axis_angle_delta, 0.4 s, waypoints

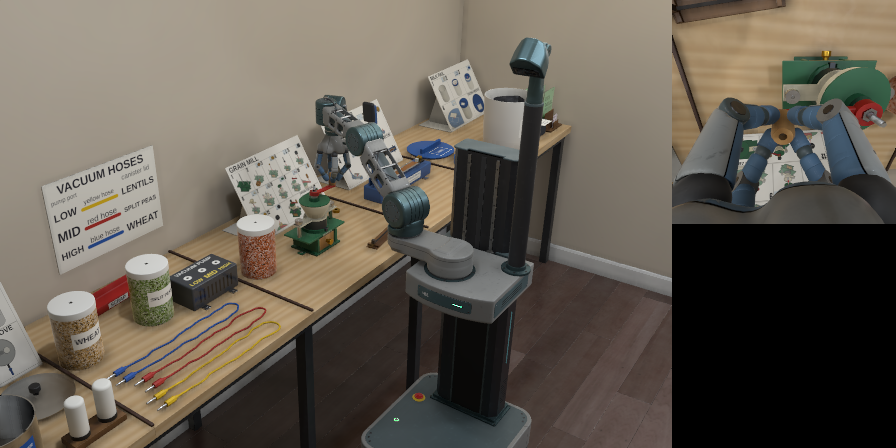R -113 -587 228, 8 2 -100, 71 -70 4, 21, tips 0 -20 157, 19 0 157, 0 20 157, -21 0 157. Base. Camera 1841 937 1280, -71 -55 -45, -61 79 -1

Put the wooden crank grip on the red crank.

position: 0.0 0.0 0.0; gripper: 4.4; thumb: 0.0 -1.3 0.0; index: 1.5 0.0 0.0; middle: 0.0 1.3 0.0; ring: -1.3 0.0 0.0
base: 0.0 0.0 0.0
